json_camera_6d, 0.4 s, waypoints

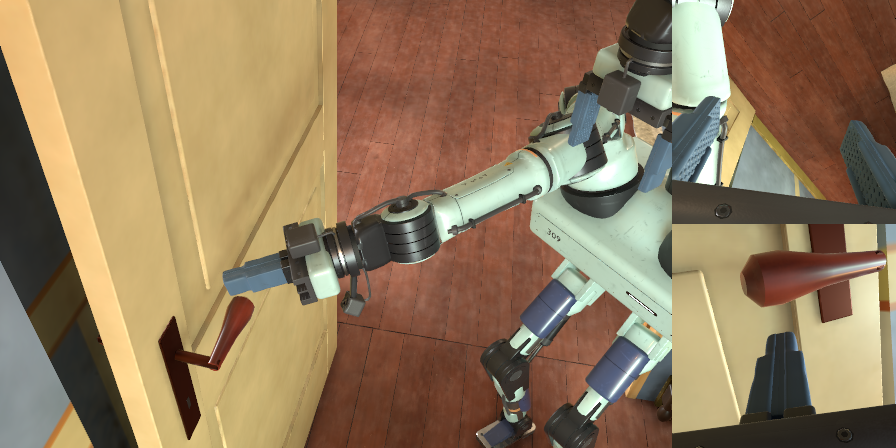R -124 71 808, -96 28 2, 18 67 -72, 0. L 326 -80 767, 0 74 68, 54 57 -62, 94. Camera 1653, 0 -74 -68
{"right": {"position": [-0.124, 0.071, 0.808], "rotation": [0.212, 0.691, 0.691, 0.179, 0.668, -0.722], "gripper": 0.000}, "left": {"position": [0.326, -0.080, 0.767], "rotation": [0.842, -0.366, 0.397, 0.540, 0.570, -0.620], "gripper": 0.094}}

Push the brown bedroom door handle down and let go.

{"right": {"position": [-0.141, 0.098, 0.827], "rotation": [0.069, 0.729, 0.681, 0.156, 0.666, -0.729], "gripper": 0.000}, "left": {"position": [0.327, -0.080, 0.767], "rotation": [0.842, -0.366, 0.396, 0.540, 0.570, -0.620], "gripper": 0.094}}
